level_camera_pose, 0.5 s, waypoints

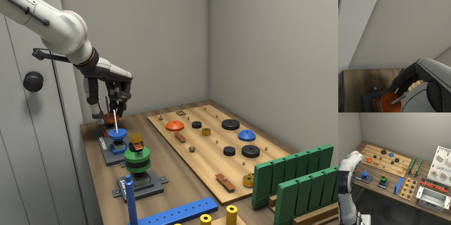R -197 307 757, 1 100 1, 40 -1 92, 51, tips 21 30 177, 34 103 178, 8 102 178, -14 61 79, -31 59 72. Camera 1228, -2 38 93, 100 5 0
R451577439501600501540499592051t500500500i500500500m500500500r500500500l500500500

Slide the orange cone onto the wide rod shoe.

R451577439501600501540499592061t500495500i500504500m500505500r500499502l501499503
